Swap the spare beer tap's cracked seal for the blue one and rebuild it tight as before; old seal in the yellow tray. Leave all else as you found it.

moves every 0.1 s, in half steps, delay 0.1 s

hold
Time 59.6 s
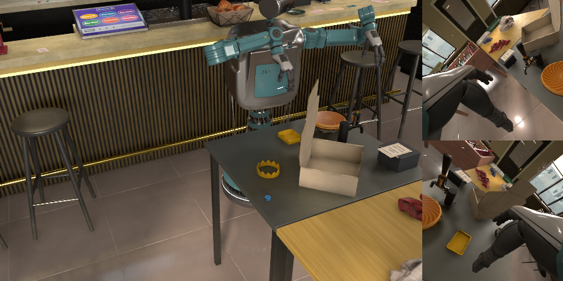C530 R574684687500600500533500405096t515488623i521606624m504606625e496648692 L682672726500600500468500595096t515512623i523394624m506394625e698666804

hold
Li501500500
Li502500500m501500500
Li502500500m502500500
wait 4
R498500500 L498500498i501502501
R484500497500502500500 L492502486t500495501i501509501m500506500
R467500494500504500500 L485504471t500489501i500514501m500512500
R441500489500508500500 L473506446t500489501i500512500m500512500
R421500486500510500500 L463508426t500487500i500510500m500512500
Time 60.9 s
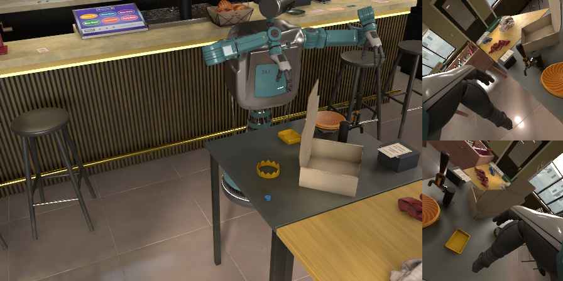C530 R571684686500600500531500405096t515488623i521606624m504606625e492649692 L680673724500600500468500595091t515507624i524404626m506400625e698667800

R406500483500512500500 L455510411t500488500i500511500m500512500
R398500482500514500500 L450510404t500488500i500511500m500512500
R396500481500514502500e404514546 L449510401t500494500i500502500m500503500
R396500481500514502500e411514553 L449512401t501476497i499510499m500511498
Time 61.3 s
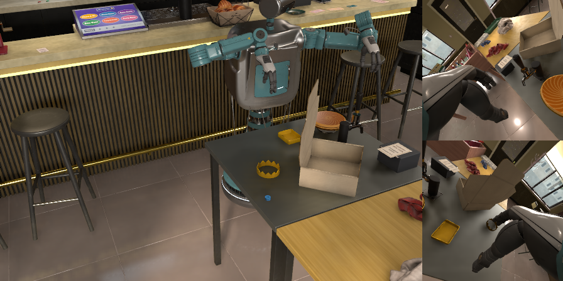C530 R552684683501600500523500403096t515488623i521606624m504606625e475652698 L672674706500600501468499595061t515492624i524418626m506415625e694669780

R396500481502514500500e412516561 L451512402t500498500i500502500m500504500
R397500484502512500500 L450512404t500490499i500507499m500507499
R404500483500512500500 L454510408t499508501i501497500m500499501
R411500484500512502500 L458510417
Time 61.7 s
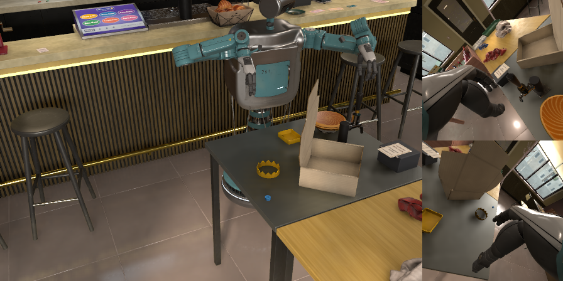C530 R531684679501600500514500401096t515488623i521606624m504606625e456656711 L661677686500600501468499595044t515481624i523423625m506422625e685668761

R433500488500510502500 L470508440
R457500492 L481504460
R480500496500502500500 L493502481
L499502494
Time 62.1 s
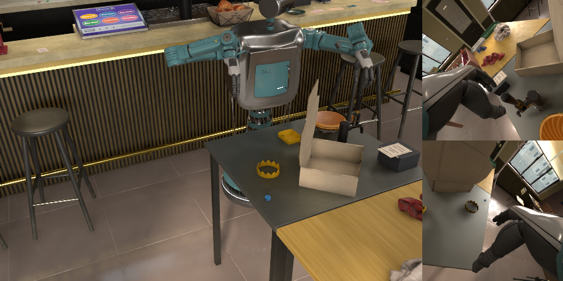C530 R516684676500600500507500400096t515488623i521606624m504606625e447659721 L654678672500600501468499595050t515486624i524421625m506421625e676667750

R500500500
hold
hold
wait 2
L500512498t500494500i500505500m500505500
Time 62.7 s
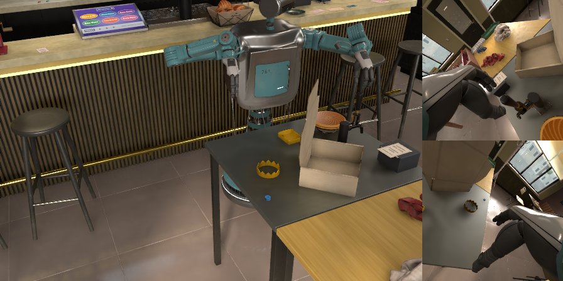C530 R515684676500600500507500400096t515488623i521606624m504606625e447659721 L654679671500600500468500595050t515486624i524421625m506421625e676667750

L499524496
L499536494i500505500
L499540496t501494499i499502500m500502499
L500538498t501484497i499507499m500507498
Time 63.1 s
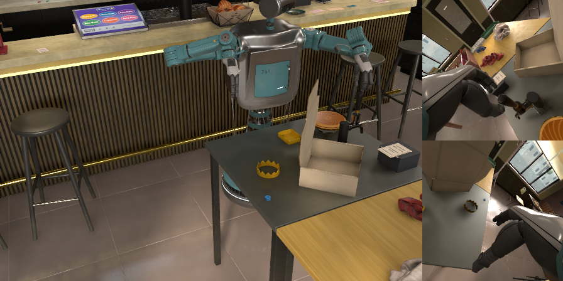C530 R515684676500600500507500400096t515488623i521606624m504606625e447659721 L654683670500600500468500595041t515481625i524425625m506426625e676670750

L502530500t500496500i500502500m500502500
L500516500t500504501i500499500m501499501
hold
L500500500i500498500
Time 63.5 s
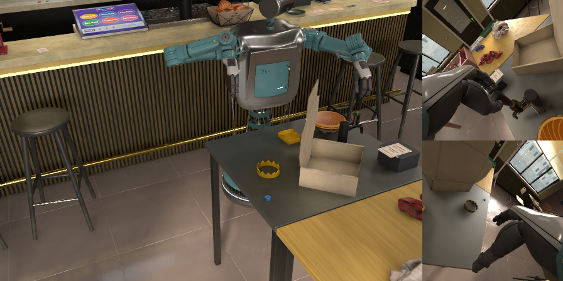C530 R515684676500600500507500400096t515488623i521606624m504606625e447659721 L654689670500600500468500595031t515474624i524428625m506429625e677673751

Lm500499500
hold
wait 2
Lt500493500i500505500m500506500
Lt500488500i500510500m500511500
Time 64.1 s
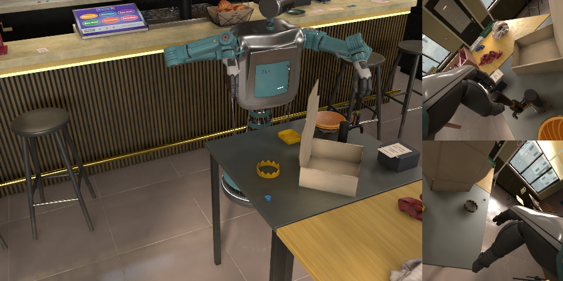C530 R515684676500600500507500400096t515488623i521606624m504606625e447659721 L654689670500600500468500595038t515479625i524426625m507427625e677673751

Lt500492500i500511500m500511500
Lt500495500i500504500m500502500
Lt500500499i500499500m500502499
Lt501487496i499504499m499507497
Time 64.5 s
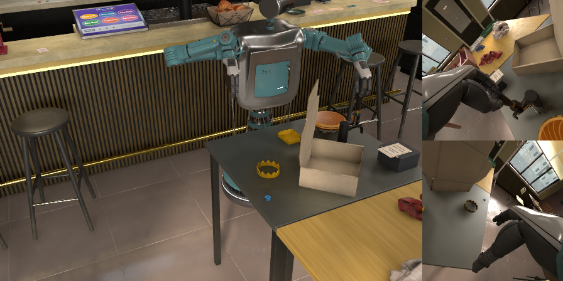C530 R515684676500600500507500400096t515488623i521606624m504606625e447659721 L654689670500600500468500595022t515470624i524434625m507433626e677673751

Lt502476490i498512496m499514494
Lt503469486i498516494m499518492
L500500500500488500500t503471487e498492498
L500500500500466500500t502477491i498511496m499515494
L500500500500444500500t502480493i498509497m499513495
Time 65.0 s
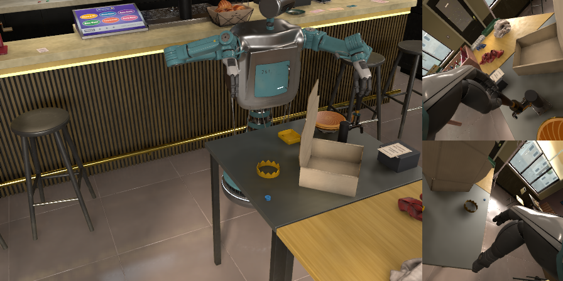C530 R515684676500600500507500400096t515488623i521606624m504606625e447659721 L654689670500600500462500593017t515467623i524436624m506434625e677673751

L500500500500426500500t504479492m499514494
L502500500500428500500t506475490i498511496m500516493
L502500502500448500500t507472488i498513496m500518492e472484475
L502500502500464500500t507471487m499518492
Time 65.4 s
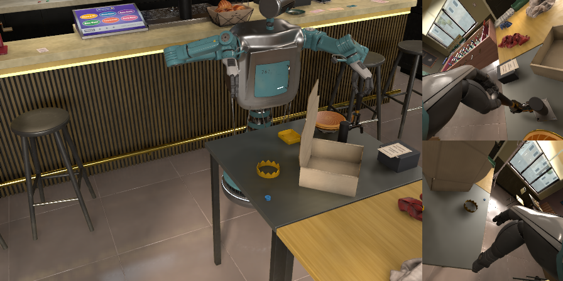C530 R515684676500600500507500400096t515488623i521606624m504606625e447659721 L653689670500600500424500565017t513467623i524436624m507434625e670671745

L502500502502470500500i498514495e484480487
L500500502502472500500e486476489
L500500502500472500500e487474492
L500500502500460500500e478466486
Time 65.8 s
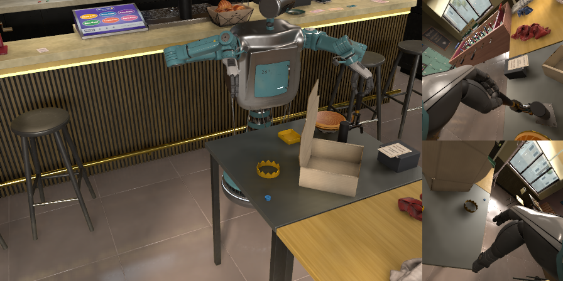C530 R515684676500600500507500400096t515488623i521606624m504606625e447659721 L654689670500600500412500547017t517467623i525436625m505435625e666667742

L500502502502440500500t502472488e461440479
L500500502502440500500e457440480
L502500502500466500500
hold
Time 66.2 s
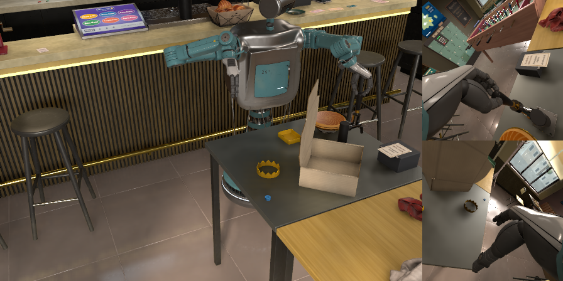C530 R515684676500600500507500400096t515488623i521606624m504606625e447660721 L654689670501600500401501512017t517467623i525436625m505435625e660657738

hold
hold
L502506500t500478492i497511497m500513495e502494502
L505510497t500492498i499504499m500505499e502494502
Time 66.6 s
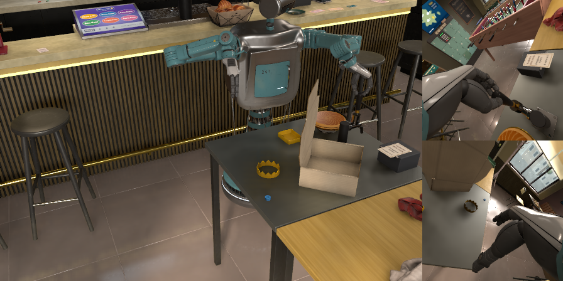C530 R515684676500600500507500400096t515488623i521606624m504606625e447660721 L654689670501600500401501511017t517467624i525436625m505435625e659656738

L507510497t500501500i500499500m500499500e503490505
L509510497m500498500e504494503
L511510498t500501500i500497500m500497500e505492505
L515508495502506502500t500500499i500497500m500497500e507492505
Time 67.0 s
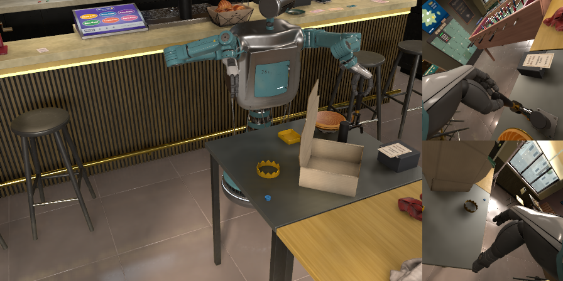C530 R515684676500600500507500400096t515488623i521606624m504606625e447659721 L654690669501600500401501511022t517472624i524435625m505434625e659654738

L524504478500528502500t500504499i500494500m500494500e516486511
L532504459500554500500t499509499i500489500m500490500
L534502459500568500500t499506499i500492500m501492500
L532502471500572500500t497504500m501496500
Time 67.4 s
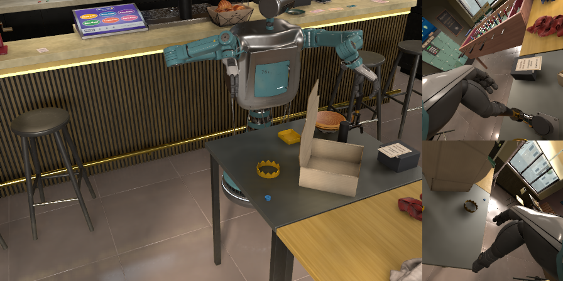C530 R515684676500600500507500400096t515488623i521606624m504606625e447659721 L659690664500600500406500534043t518483624i524426625m505426625e661651740

L524500490500574500500
L517500507500574500500t494499500
L504502523500574500500t489499500
L484502530500574500500t487504500
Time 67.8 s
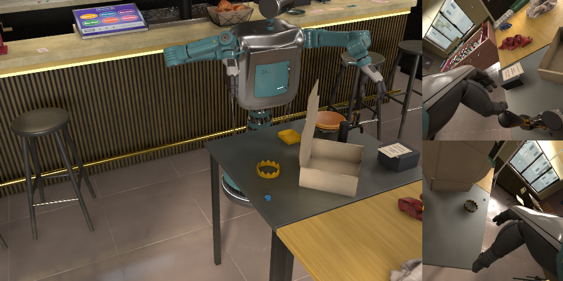C530 R515684676500600500507500400096t515488623i521606624m504606625e446659721 L663690661500600500434500575039t521478624i524424625m506424625e671654747

L459504523500574500500t491509501
R498500500 L446500508500574500500t497507500
L447500492500574500500t500505500
L451500479500572502500t505502501
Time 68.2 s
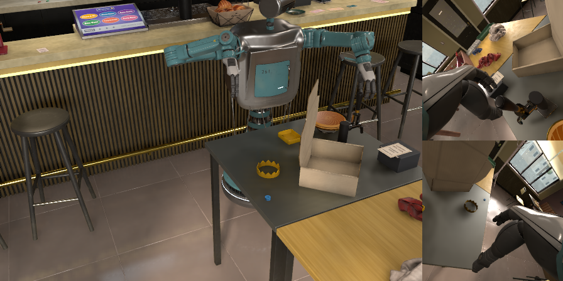C530 R515684676500600500507500400096t515488623i521606624m504606625e447659721 L655690666501600501481500598047t507486624i524424625m506424625e679657755

L463500469500570502500t507498501
L478500466500570502500t508491501
L499502471498570500500t504485500
L517502483498570500500t498483500
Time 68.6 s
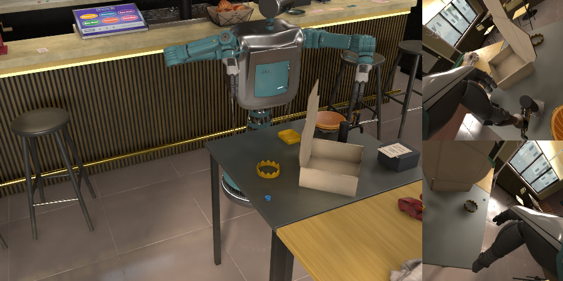C530 R515684676500600500507500400096t515488623i521606624m504606625e446659721 L648689660500600501537499593050t523489625i524424625m506424625e674660748

L528504503498570500500t492488499
L524506525500572500500t491497500
L511504543500572500500t494503500
L501502549500566500500t497508501
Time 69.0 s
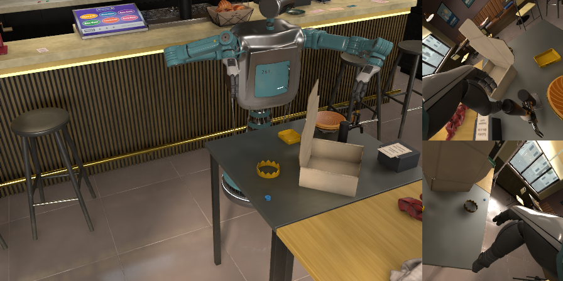C530 R515684676500600500507500400096t515488623i521606624m504606625e447659721 L652690662500600500573500568034t513472623i524424625m506424625e670661745

L509502542502542500500t502510501
L519502530t507509501e512496510
L518500515t508505501
L509498506500500500500t504502501
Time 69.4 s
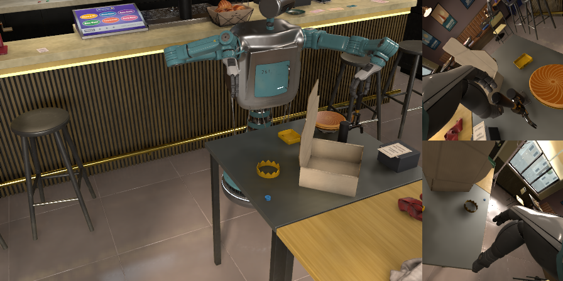C530 R515684676500600500507500400096t515488623i521606624m504606625e447659721 L654690669500600500588500548044t513483624i524424625m506424625e670661745

L502500500t502500501
Lt501499500
Lt500499500
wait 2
Lt500494500i499505501m500506500
Lt500488500i499510501m500511500
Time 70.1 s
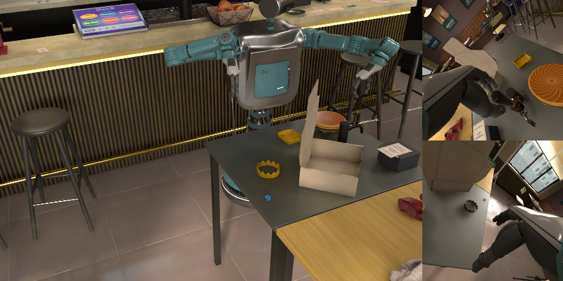C530 R515684676500600500507500400096t515488623i521606624m504606625e447659721 L655690669500600500588500547044t515483625i524424625m506424625e671661745

Lt500488500i500511500m500512500
Lt500497499i500502499m500502499
Lt501491498i500505499m500504499
Lt501484495i499508498m500507497
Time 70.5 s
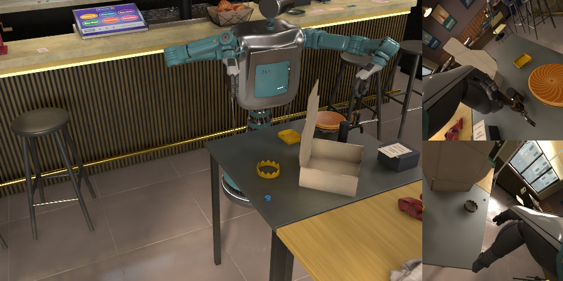C530 R515684676500600500507500400096t515488623i521606624m504606625e447659721 L655690669500600500588500547025t515473624i524433625m506434625e671661745

Lt502479494i499511498m500510497
hold
L498500500500484500500i498510497m499508497
L498500500500456500500
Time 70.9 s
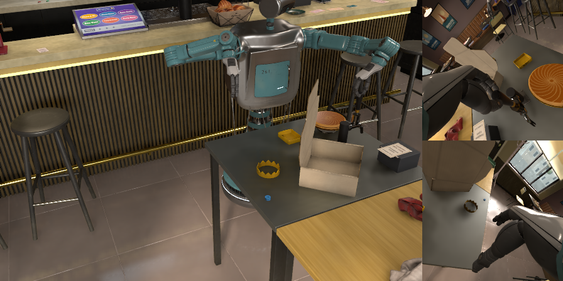C530 R515684676500600500507500400096t515488623i521606624m504606625e447659721 L655690669500600500586500551020t515470624i524436625m507436625e672661746

L500500500500430500500
L500500500500410500500t502480493
L500500500500398500500e542488550
L498500500500394502500
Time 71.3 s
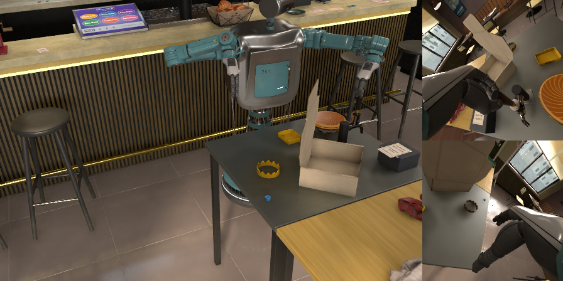C530 R515684676500600500507500400096t515488623i521606624m504606625e447659721 L655690670501600500550499586019t515470624i524436625m506437624e680663754

L498500498500394502500
L498500498500392502500
L498500498500390500500
L498500498500388500500e456470453
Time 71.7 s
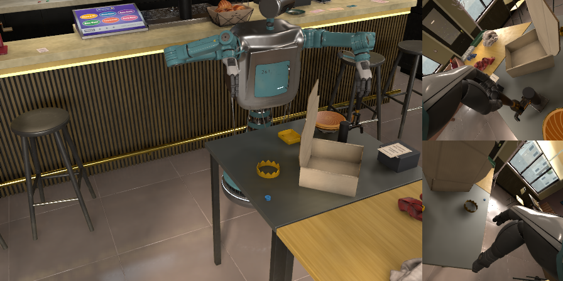C530 R515684676500600500507500400096t515488623i521606624m504606625e447659721 L654690670500600500467500594019t515470624i523436625m506437624e681657756

L501500496500388500500
L501500496500388500500
L500500498500388500500e416482434
L500500498502388498500e402468438
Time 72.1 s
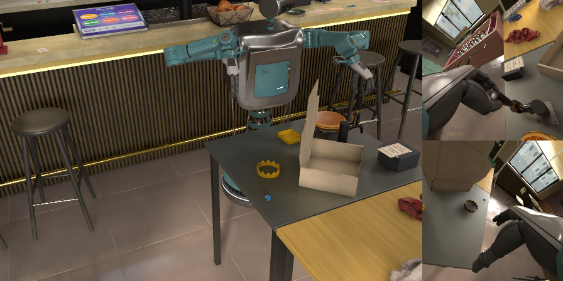C530 R515684676500600500507500400096t515488623i521606624m504606625e447659721 L654690670500600500409500542019t513471624i523437625m505437624e667653744

L500498498502396498500e394456446
L500496498500412498500
L502496498500428500500t506480494i499508498
L502496500500436500500e407508465
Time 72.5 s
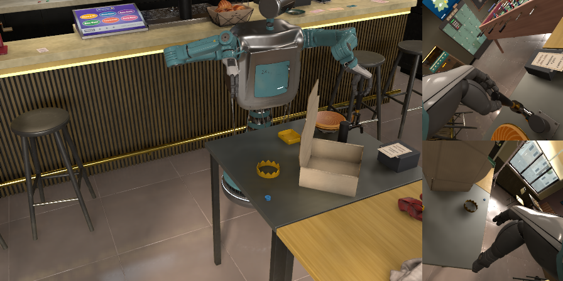C530 R515684676500600500507500400096t515488623i521606624m504606625e447659721 L654690669501600500401501485019t512471624i523437625m505437625e652648736

L500494500500456500500
L500494500500480500500
L502496500
hold
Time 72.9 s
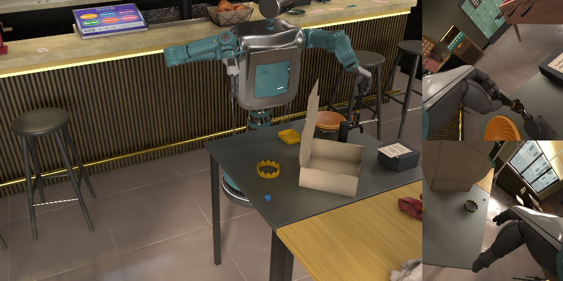C530 R515684676500600500507500400096t515488623i521606624m504606625e447659721 L654689669501600501408501461019t513470624i524436625m505436625e639650731

hold
L500500500500500500500
hold
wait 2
L502498498t505485496i499507498m500506498
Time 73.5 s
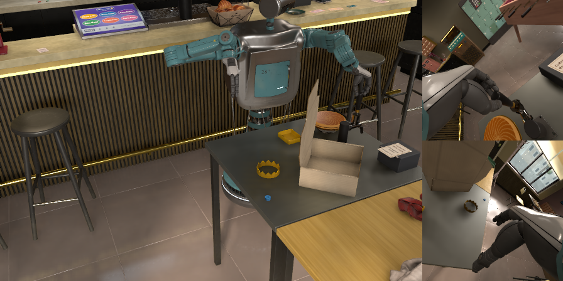C530 R515684676500600500507500400096t515488623i521606624m504606625e447659721 L654689670502600500408502461019t514470624i524436625m505436625e639650731

L502496498t502495499i500502499m500502499
L502496500500498502500t500501500i500499500m500499500
L502496500500502502500t500501500i500498500m500498500
L500500500502522502500t501501500i500497500m500498500e536480517
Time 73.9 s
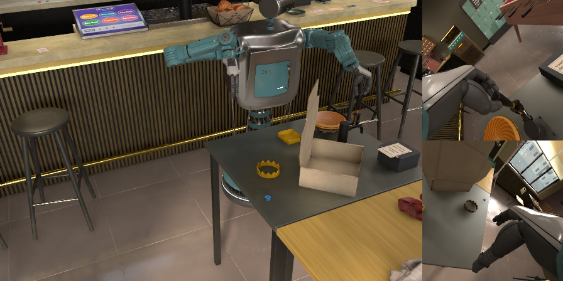C530 R515684676500600500507500400096t515488623i521606624m504606625e447659721 L655689669501600500408501461022t513473624i524436625m505436625e638650731

L498502500502544502500t501501500i500497500m500497500
L497504504502556502500t501505500i500495500m500495500e573462537
L498504502500568502500t501505499
L498502502502586502500t501503500i500497500m501497500
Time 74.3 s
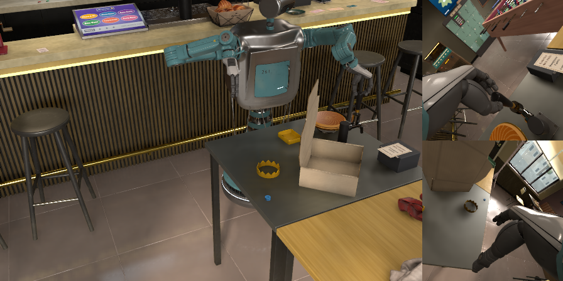C530 R515684676500600500507500400096t515488623i521606624m504606625e447659721 L655690669501600500400501499031t514477624i524431625m505430625e653643738

L498502502502600502500
L500500502500604502500
L500500502500604502500
L498498500500604500500
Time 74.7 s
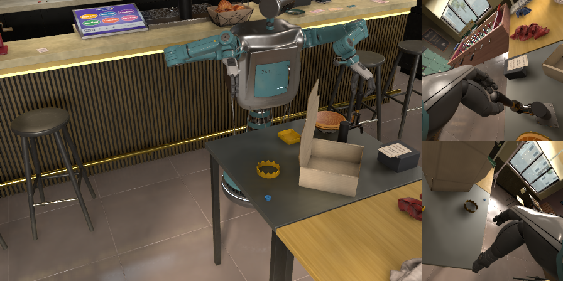C530 R515684676500600500507500400096t515488623i521606624m504606625e447659721 L654690670500600500419500559033t514478624i524429625m506429625e667642747

L498500500500606500500e563524556
L500502500500606500500
L502502500500604502500
L502500500502602502500
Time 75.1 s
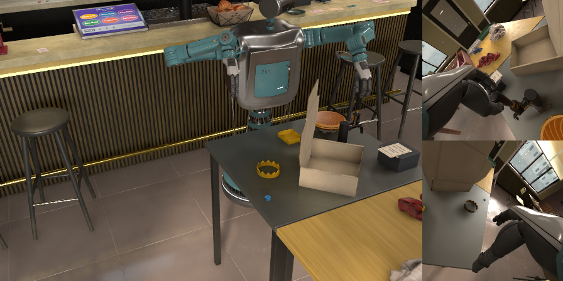C530 R515684676500600500507500400096t515488623i521606624m504606625e447659721 L654690670501600500482500598033t515478624i524429625m506429625e680647759

L502500498500600500500
L502500498500600500500e490532476
L502502500500600500500
L500502500500596500500
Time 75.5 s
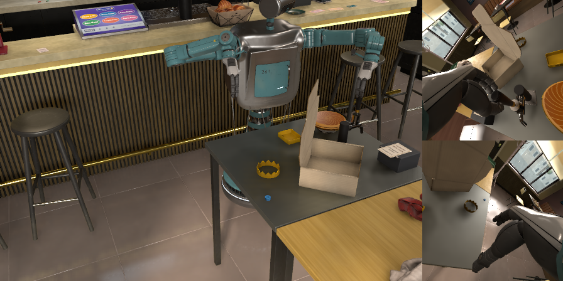C530 R515684676500600500507500400096t515488623i521606624m504606625e447660721 L655690670500600500559500581033t515477624i524429625m506429625e681656756

L498502500500590500500
L498500500500562500500
hold
hold
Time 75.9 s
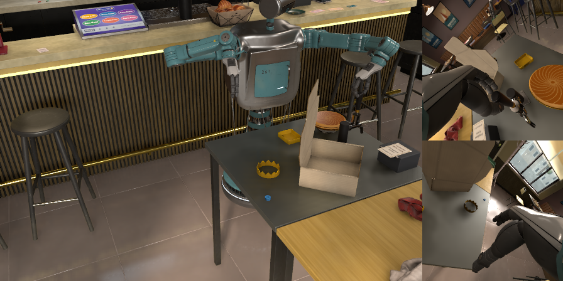C530 R515684676500600500507500400096t515488623i521606624m504606625e447659721 L654690669499600500588501548033t515477624i524429625m506429625e671657746

L502500500500500498500
hold
hold
Lt501495500i500504500m500504500
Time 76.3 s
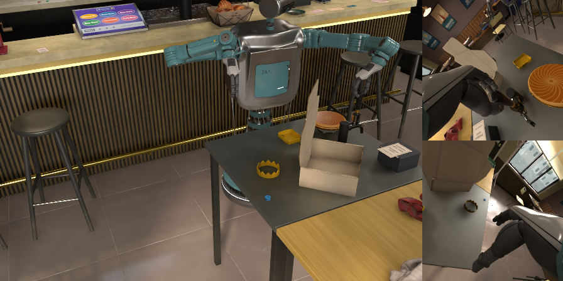C530 R515684676500600500507500400096t515488623i521606624m504606625e447659721 L654690669500600500588500547033t515477624i524429625m506429625e671657746

Lt501494500
Li500504500m500504500
Lt500495500i500504500m500504500
Lt500501500i500504500m500504500
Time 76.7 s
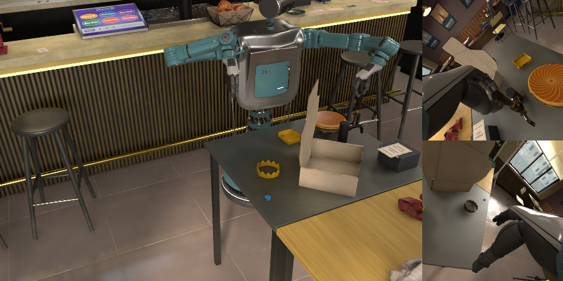C530 R515684676500600500507500400096t515488623i521606624m504606625e447659721 L655690670500600500588500548024t515472624i524434625m506434625e671657746

Lt500498499i500501500m500499500
Lt501490497i499503499m500503499
L500502500t502481494i499507497m500506497
L500502500500490500500t502480494i499509497m499508497
L500500500500462500500i499510497m499508497e538496537
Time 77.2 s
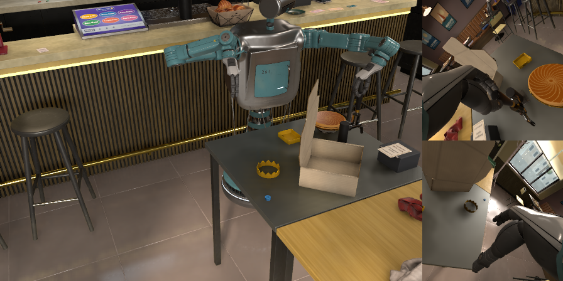C530 R515684676500600500507500400096t515488623i521606624m504606625e447659721 L655690670500600500588500548020t515470624i524435625m507435624e671657746

L500500500500434500500t502481494
L500500500498416500500
L498500500498406500500e541476556
L498500500500400502500
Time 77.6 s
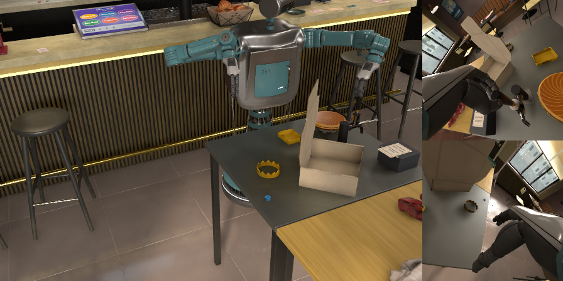C530 R515684676500600500507500400096t515488623i521606624m504606625e447659721 L655690670501600500555499584020t515470624i524435625m506436624e680656756

L498500498499398504500
L498500498500398502500e489458502
L498500498500396502500
L498500498500392500500
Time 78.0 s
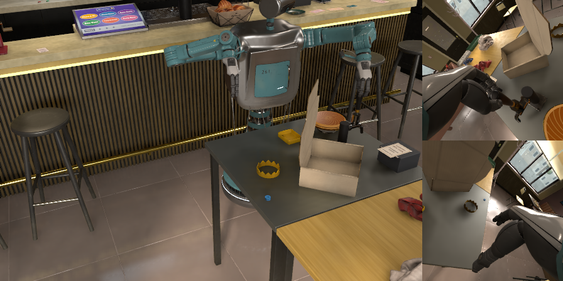C530 R515684676500600500507500400096t515488623i521606624m504606625e447659721 L654690670500600500485500599019t515470624i524435625m506436624e682648761

L500500498500388500500e441466447
L501500496500388500500
L501500496500388500500
L500500498500388500500e409496431
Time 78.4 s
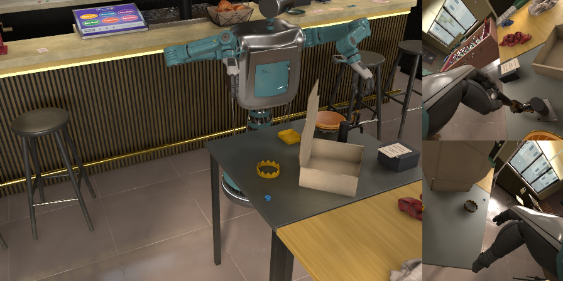C530 R515684676500600500507500400096t515488623i521606624m504606625e447659721 L654690670499600500420500559019t514470624i524436625m505436624e671641751

L502498498500388498500
L502496498500400498500
L502496498500418500500
L502496500500428500500
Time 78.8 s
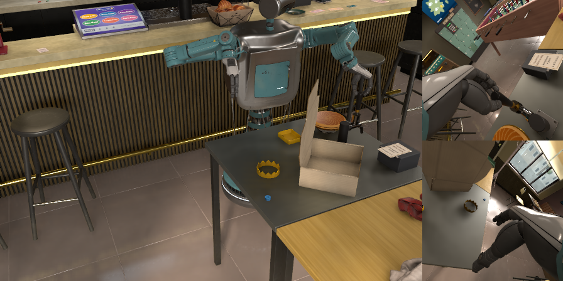C530 R515684676500600500507500400096t515488623i521606624m504606625e447660721 L654690669500600499400500490019t513470624i524437625m505436624e653643738

L502496500500446500500
L502496502500472500500t506480494i498507498
L502496502
hold
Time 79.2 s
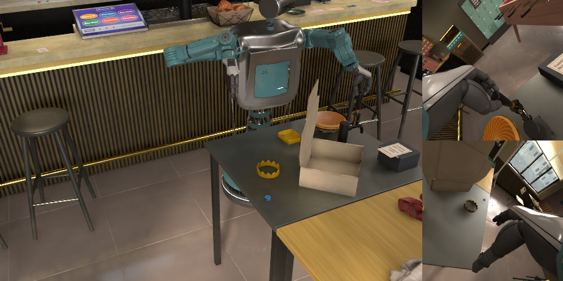C530 R515684676500600500507500400096t515488623i521606624m504606625e447660721 L654689669501600499408501461019t513470624i524437625m505436625e640648732

hold
L500500500500500500500
hold
hold
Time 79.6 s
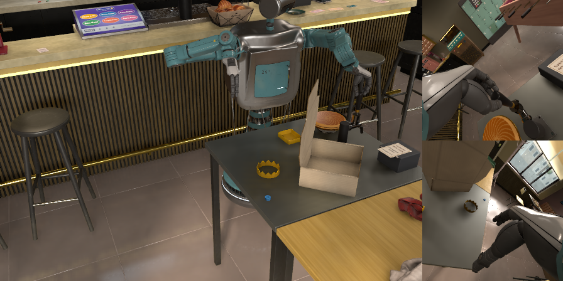C530 R515684676500600500507500400096t515488623i521606624m504606625e447660721 L654689669502600499408501461019t514470624i523436625m505436625e640648732

hold
L502498500502500502500t505483495i499507498m501506497
L502496500t502493498i500503499m500503499
L502496500502498502500t500501500i500499500m500499500
L502496500502502502500t500501500
L500500500502524502500t500501500i500497500m500498500
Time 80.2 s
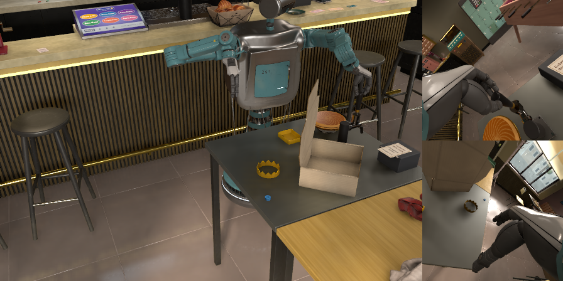C530 R515684676500600500507500400096t515488623i521606624m504606625e447660721 L655689669501600499408501461022t513473624i523436625m505435625e639648732

L498504502502550502500t500501500i500497500m500497500
L498506502502564502500t500504500i500495500m500495500
L498504502502580500500t501505500
L498502502502594500500e587478556
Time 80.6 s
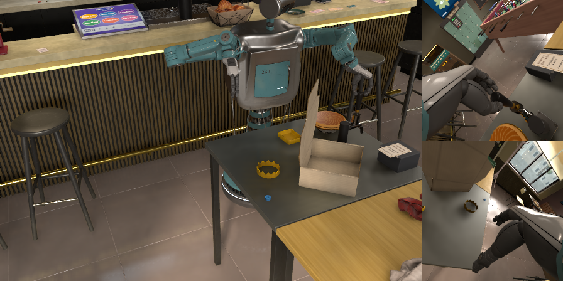C530 R515684676500600500507500400096t515488623i521606624m504606625e447660721 L655690669501600500400501496029t513475624i523432625m505431625e651645736

L498500502502604502500t502502500i500498501m501498501
L498500502502606502500t501500500
L498500502500606500500e578510563
L500502502500604500500
